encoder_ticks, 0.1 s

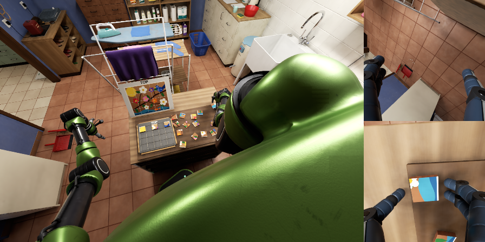R joints 56 30 42 34 -42 125, 444 -688 33, 0 0 -100, -94 35 0, 66, tips 0 -42 145, 12 41 147, -12 41 147. L joints 0 37 56 0 -104 0, 727 220 182, 48 0 -88, -88 0 -48, 126, tips 0 75 145, 12 -74 147, -12 -74 147. Torso joints 798. Base. Head -37 61. Camera 87 -41 955, 38 -29 -88, -60 -80 0
2688,2385,2525,2435,1566,3468,66,0,-42,145,12,41,147,-12,41,147,2048,2468,2686,2048,861,2047,126,0,75,145,12,-74,147,-12,-74,147,798,0,0,2048,1630,2745

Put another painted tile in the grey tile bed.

2689,2392,2501,2446,1580,3453,67,0,-42,145,12,42,147,-12,42,147,2048,2468,2686,2048,861,2047,126,0,75,145,12,-74,147,-12,-74,147,798,0,0,2048,1631,2745
